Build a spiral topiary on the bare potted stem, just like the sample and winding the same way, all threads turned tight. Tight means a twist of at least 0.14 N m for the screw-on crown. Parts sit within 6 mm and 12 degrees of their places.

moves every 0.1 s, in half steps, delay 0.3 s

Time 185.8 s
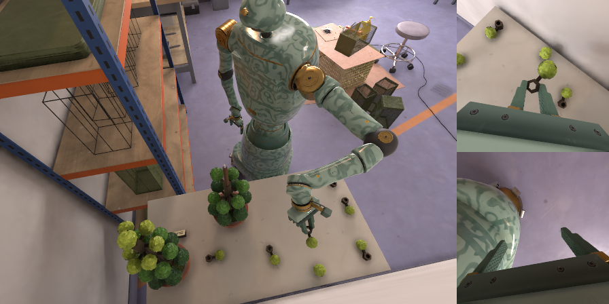C556 R502849537500600500436500577110e489723543 L563717310523588459414500450024e616654357

L453414540500538500500
L451416541500538500500
L448416541502538499500
L448416541502538499500
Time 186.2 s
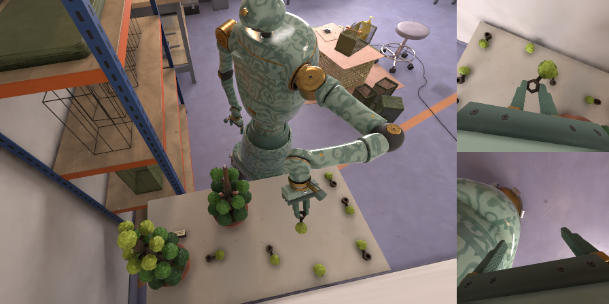C556 R502849537500600500436500577110e489723543 L553698318511588454403499475024e618650359

L447416542500536500500
L447416542500536500500
L444416542500538500500
L443418540503538500500e447480474
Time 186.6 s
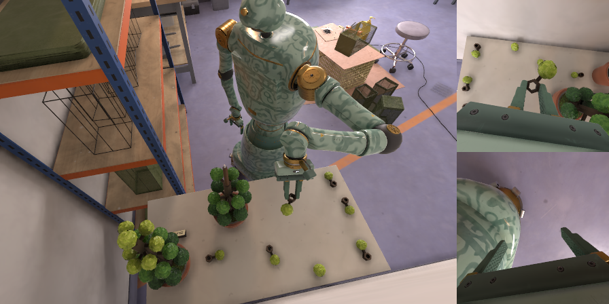C556 R502849537500600500436500577110e489723543 L542680327498588452400500503024e613650356

L441418539503538500500e444468477
L441418539500538500500e445456481
L438420539500538500500e446446485
L434420537501538502500e447442490
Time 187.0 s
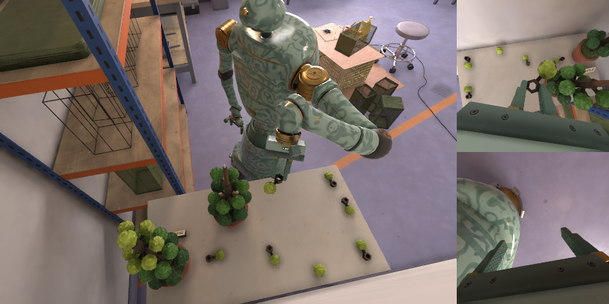C556 R502849537500600500436500577110e489723543 L532664335487588455404500528024e605649351

L430424535501536502500e446442498
L425432529498536501500e441450498
L419442519498536501500e435466497
L426464505501532502500e441482498
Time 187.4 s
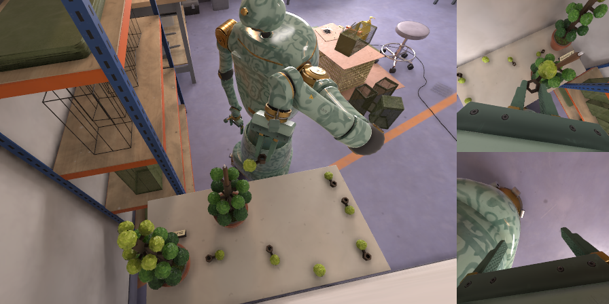C556 R502849537500600500436500577110e490723543 L516645344474589462417500556024e590634348

L442490486501524502500e458502496
L463504481500516503500
L485504489
hold
